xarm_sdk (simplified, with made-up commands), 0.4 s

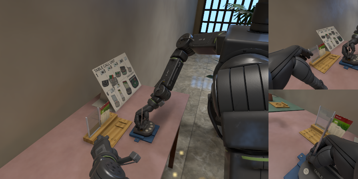R 407 -80 64, -17 40 -90, 92 40 0, 0, tips 19 34 103, 18 43 104, 5 48 104, -9 36 47, -18 35 42. L 379 197 181, 9 -62 -78, -86 34 -36, 81, tips 13 10 103, 18 -89 104, 3 -89 105, -11 -90 102, -24 -88 86. Base. Camera 121 520 630, 43 -77 -47, -88 -48 0
right.set_servo_cartesian([407.2, -80.0, 63.6, 179.8, -26.0, 113.7])
right.set_gripper_position(0)
right.move_thumb(19.1, 33.9, 103.0)
right.move_index(18.5, 43.0, 104.0)
right.move_middle(5.3, 48.4, 104.4)
right.move_ring(-8.6, 36.1, 46.5)
right.move_little(-18.4, 35.0, 42.4)
left.set_servo_cartesian([378.9, 197.1, 181.4, -155.0, -30.2, -124.9])
left.set_gripper_position(850)
left.move_thumb(12.6, 10.3, 103.3)
left.move_index(17.7, -89.0, 104.3)
left.move_middle(3.3, -89.5, 105.3)
left.move_ring(-10.5, -90.1, 102.1)
left.move_little(-23.7, -87.9, 85.7)
base.move(0.0, 0.0, 0.0)

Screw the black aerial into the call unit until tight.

right.set_servo_cartesian([408.2, -83.1, 62.1, 180.2, -25.8, 111.2])
right.move_thumb(15.7, 57.8, 91.0)
right.move_index(16.5, 29.5, 96.3)
right.move_middle(4.0, 30.5, 96.0)
right.move_ring(-9.1, 35.6, 47.0)
right.move_little(-17.8, 34.3, 43.1)
left.set_servo_cartesian([379.2, 197.3, 181.2, -155.1, -30.1, -124.9])
